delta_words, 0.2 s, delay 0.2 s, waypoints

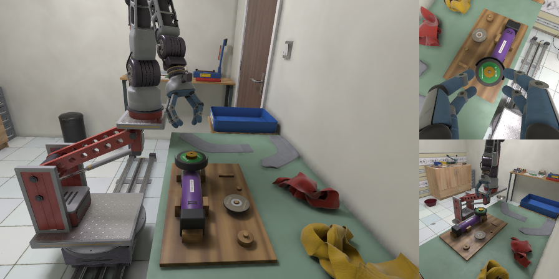R -58 253 704, 27 86 -42, -84 0 -54, 50, tips 19 -33 147, 18 33 147, -18 33 147, -18 -32 147. Camera 469, 3 41 91, 100 -6 0

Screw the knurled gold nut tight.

done
